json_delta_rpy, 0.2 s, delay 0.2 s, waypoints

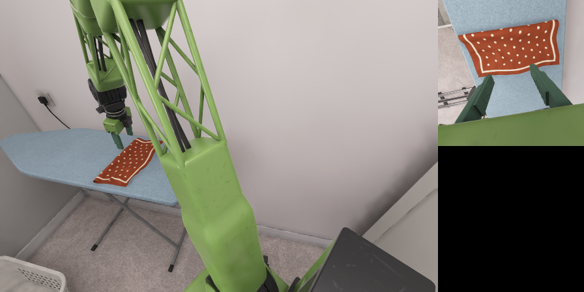R 728 -33 1030, 19 -1 -98, 59 -80 12, 73. Base. Camera 0 134 1513, 55 -55 -63, -71 -71 0

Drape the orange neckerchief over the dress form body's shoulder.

{"arm": {"position": {"x": -11.9, "y": 67.5, "z": -65.4}, "rotation": {"roll": 0.8, "pitch": 7.0, "yaw": 0.1}, "grip": 0.64}, "base": {"forward": -0.1, "left": 0.1, "turn_left": 0.0}}
